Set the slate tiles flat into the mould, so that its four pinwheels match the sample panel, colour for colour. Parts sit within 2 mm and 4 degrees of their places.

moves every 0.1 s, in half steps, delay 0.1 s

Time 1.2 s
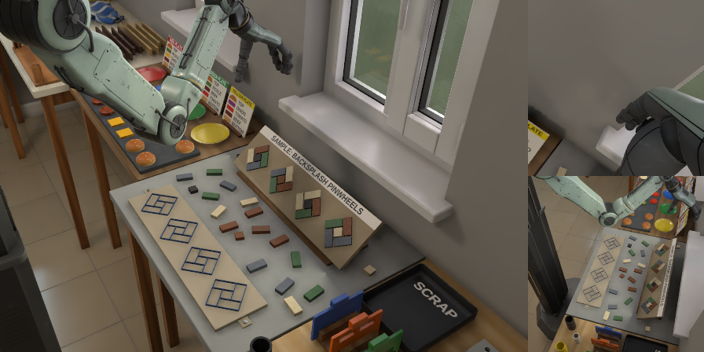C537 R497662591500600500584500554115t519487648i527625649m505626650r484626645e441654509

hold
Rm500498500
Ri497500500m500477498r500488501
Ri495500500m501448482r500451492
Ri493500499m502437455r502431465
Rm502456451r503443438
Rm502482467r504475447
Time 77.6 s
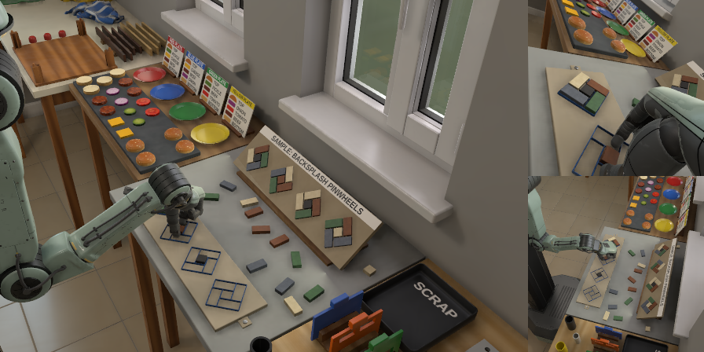C537 R448725499491600500521502598014t519533648i520580650m508552586r487548578e380700435

R500484500
R503468497500502500500m500500502r500500501
R521466484500504500500
R543474468500508500500
R566486451500512500500
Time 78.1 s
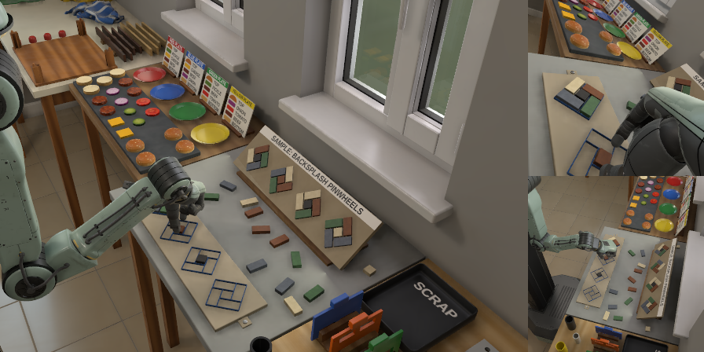C537 R451719496491600501523502597014t519533648i520580650m508552589r487549579e384701437

R582496439500514500500
R590502435499514498500
R591500437499516498500
R592500438499516498500
R594500440499516498500
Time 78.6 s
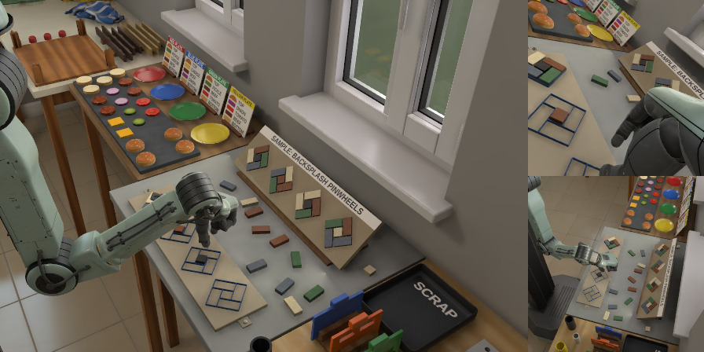C537 R474718480491600503537501593014t519533648i520580650m508552589r487549579e399700439

R595500444499516498500
R597500447499516498500
R599500449499516498500
R601500452497516497500
R602500459497516497500
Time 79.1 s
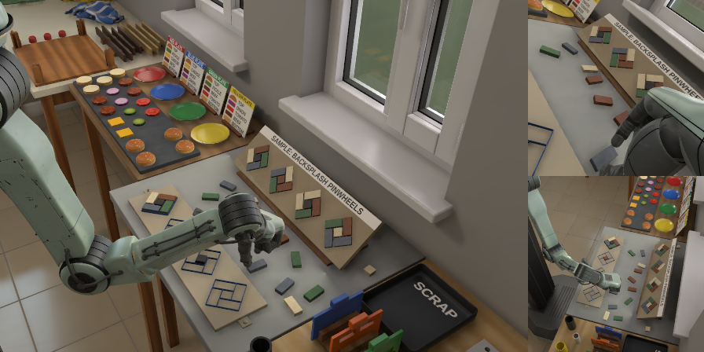C537 R501718464492600504551501586014t519533648i520580650m508552589r487549579e419696437

R605500465500516497500
R607500471500516497500
R609500479499516496500
R610500492499516496500
R609500501499516496500
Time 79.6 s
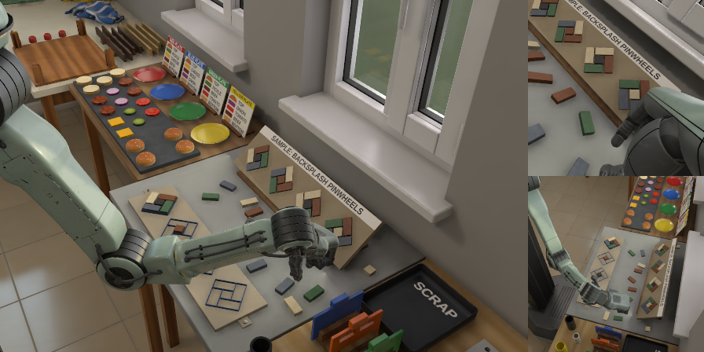C537 R531718456493600505563500578014t519533648i520580650m508552589r487549579e440686434

R609502516499516496500
R606504530500516497500
R592512542500516497500
R577522549499514496500
R554526543499510496500
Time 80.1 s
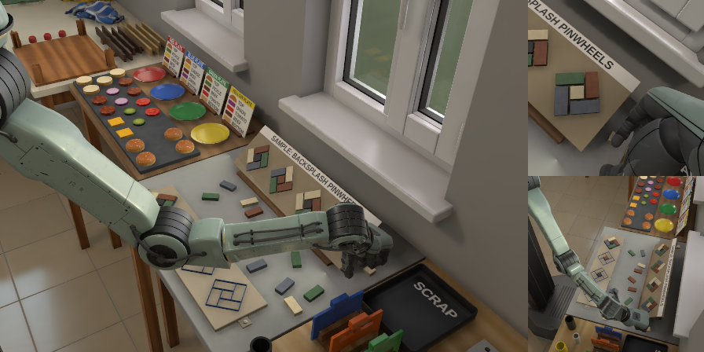C537 R558720462494600506574500568014t519533648i520580650m508552589r487549579e459672437

R535522534499508496500
R516514518
hold
R498502504
hold
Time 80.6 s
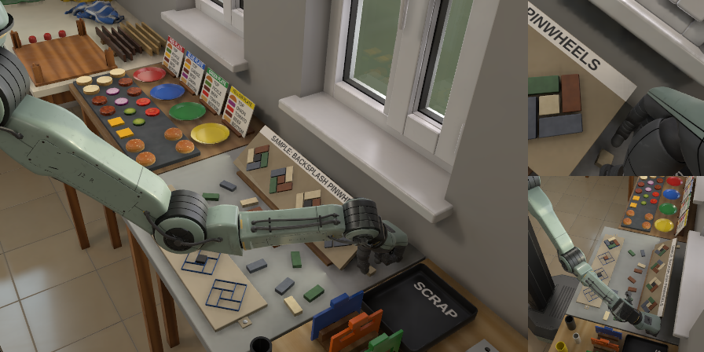C537 R565724467496600506577499564014t519533648i520580650m508552589r487549579e461669439

hold
hold
R500510500500498500500
R501520502500496500500i500499500
R501520502t500503500i500496500
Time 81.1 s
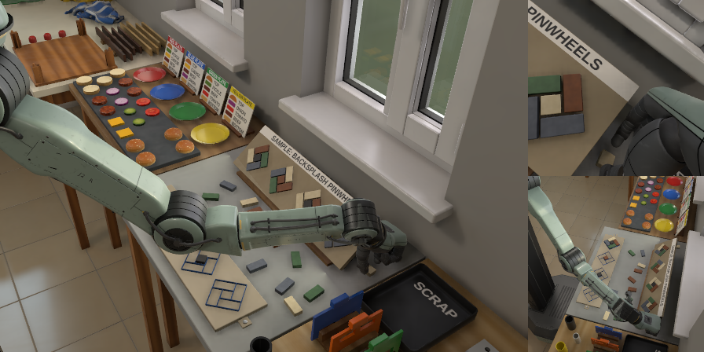C537 R565726467496600506576499565014t519533648i520580650m508552589r487549579e462669439

R498514501
hold
Rt500502500i500497500m500501499r500500499
Ri500497499m500500497r500500497
Rt500502500m500500496r500500496
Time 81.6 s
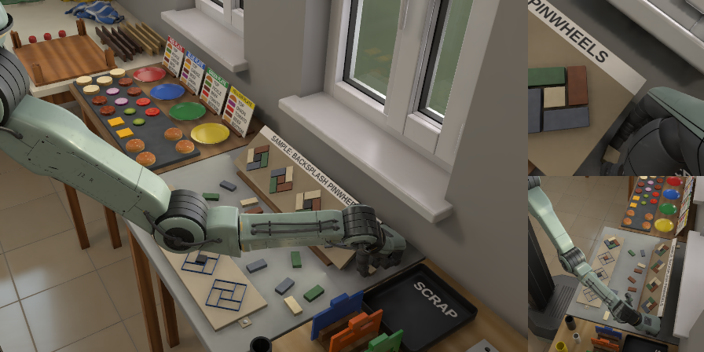C537 R565728468496600506575499566009t520536648i521577650m508552588r487549579e462669440

Ri500497500m500500496
Ri500498500m500500497r500501497
Rt500502500
Rt500503499i500497499m500500499
hold
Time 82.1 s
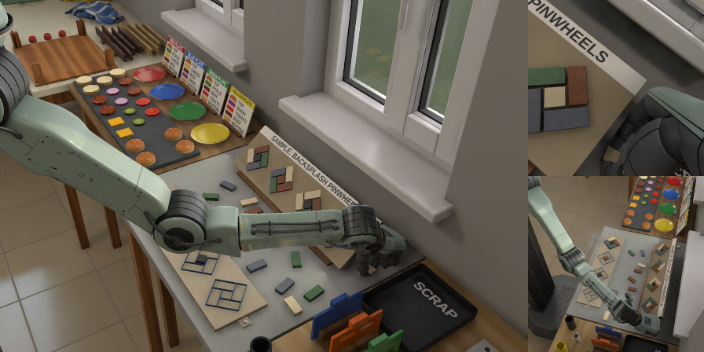C537 R565728468496600506575499566008t520536648i521575650m508552584r487550574e462669440

R500500500
R500486500
R499468498
R481464490500506500500
R460470479498514501500
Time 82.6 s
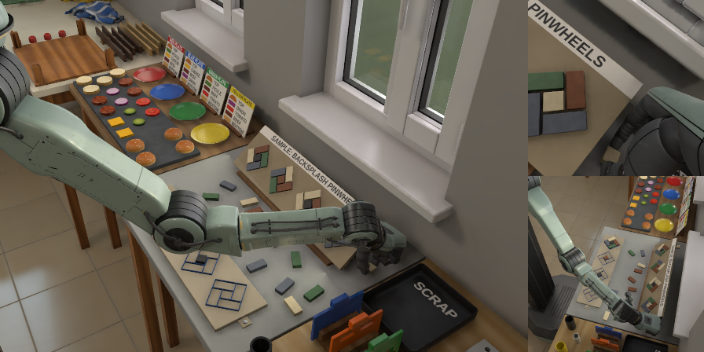C537 R565723467496600506576499565008t519536648i521575650m508552583r487550574e460671439

R447478472496518501500
R437482470496520501500
R431488470496522501500
R426492466494526502500
R415496466495528504500
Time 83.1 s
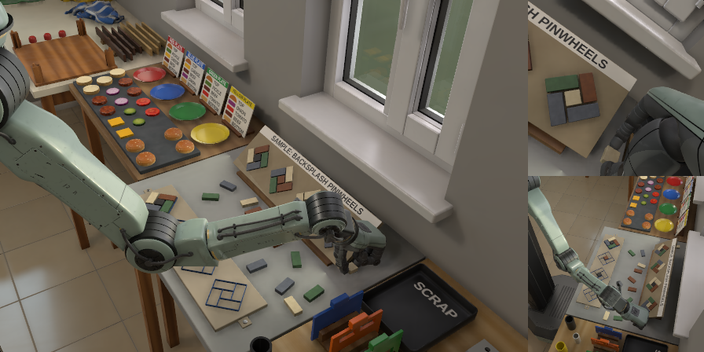C537 R548718459497600503587501549008t519536648i521575650m508552583r487550574e441686438

R405500466495530504500
R395500467494534505500
R389500470494536505500
R386502475492536507500
R384502479492536507500
